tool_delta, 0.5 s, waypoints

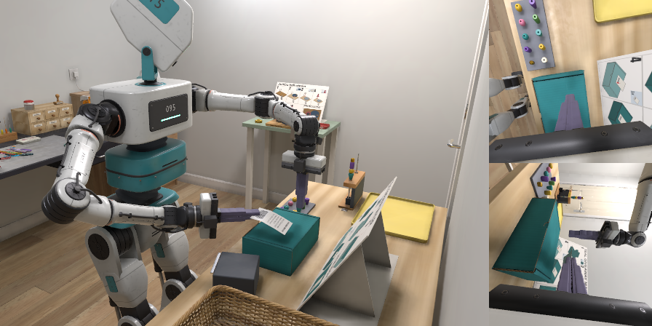R 44 538 1111, 98 4 21, 5 -100 -6, 0. L 193 545 1207, 0 100 0, 88 0 -48, 0. Base. Camera 691, 1 32 95, 100 -2 0

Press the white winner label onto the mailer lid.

R544467549505490500499 L447505510500500500501 B500500500
